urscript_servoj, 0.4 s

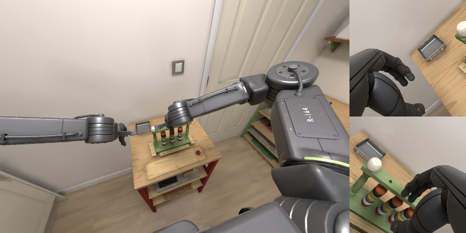R joints 108 40 -117 124 54 -68 95, 489 -109 1057, 0 0 -100, 100 0 0, 36, tips 13 15 104, 20 63 106, 5 64 105, -9 34 55, -18 33 50. L joints 115 35 -124 123 56 -63 100, 489 99 1059, 0 0 -100, -100 1 0, 36, tips 13 -15 104, 20 -63 106, 5 -64 106, -8 -34 55, -18 -33 50. Torso joints 807. Base. Head -17 43. Camera 132 -23 1483, 70 -21 -68, -29 -96 0
servoj([1.8883, 0.6932, -2.0462, 2.1571, 0.9381, -1.1890, 1.6567]) # right
rq_move(142) # right
set_thumb([0.013, 0.015, 0.104]) # right
set_index([0.020, 0.063, 0.106]) # right
set_middle([0.005, 0.064, 0.105]) # right
set_ring([-0.009, 0.034, 0.055]) # right
set_little([-0.018, 0.033, 0.050]) # right
servoj([2.0013, 0.6076, -2.1656, 2.1497, 0.9706, -1.1037, 1.7385]) # left
rq_move(142) # left
set_thumb([0.013, -0.015, 0.104]) # left
set_index([0.020, -0.063, 0.106]) # left
set_middle([0.005, -0.064, 0.106]) # left
set_ring([-0.008, -0.034, 0.055]) # left
set_little([-0.018, -0.033, 0.050]) # left
set_torso([0.807])
set_base([0.000, 0.000, 0.0000])
set_head([-0.2947, 0.7509])

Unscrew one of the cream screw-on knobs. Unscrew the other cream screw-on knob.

servoj([1.8897, 0.6873, -2.0437, 2.1616, 0.9391, -1.1961, 1.6635]) # right
rq_move(141) # right
set_thumb([0.013, 0.015, 0.105]) # right
set_index([0.020, 0.064, 0.106]) # right
set_little([-0.018, 0.033, 0.051]) # right
servoj([2.0031, 0.6160, -2.1679, 2.1572, 0.9661, -1.1033, 1.7392]) # left
set_thumb([0.013, -0.015, 0.105]) # left
set_ring([-0.009, -0.035, 0.055]) # left
set_base([0.050, -0.098, 0.0397])
